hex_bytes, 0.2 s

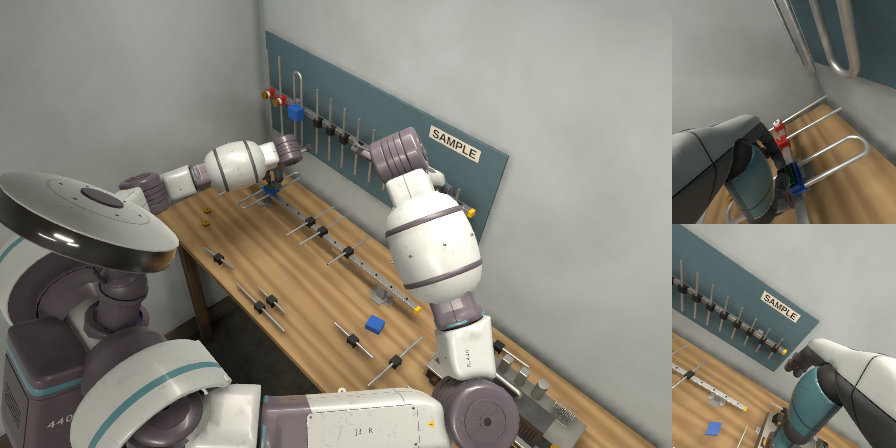R 199 706 784, 0 100 0, 73 0 68, 119, tips 21 -14 152, 30 130 154, 6 130 155. L -194 1097 1366, -2 100 3, 74 3 -67, 1, tips 24 -42 133, 28 -71 135, 9 -55 79. Base. Camera 1211, 3 68 73, 100 -4 0

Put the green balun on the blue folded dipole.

8008008008008008000008008008008008008008008008008027FC842800800800FFF800800800800800800800800800800800800
